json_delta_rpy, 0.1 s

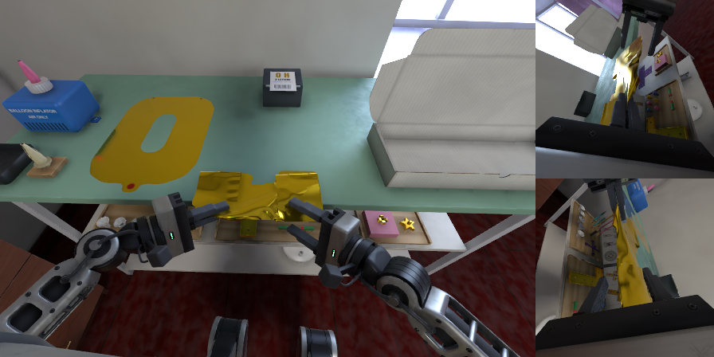R 352 -24 -2, 60 77 -24, 34 3 94, 61. L 351 126 8, 58 -79 -20, -34 -2 -94, 2. Base. Camera 116 8 405, 63 7 -77, 10 -99 0

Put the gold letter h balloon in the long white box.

{"right": {"position": {"x": 0.7, "y": 1.0, "z": 1.1}, "grip": 0.41}, "left": {"grip": 0.00}}
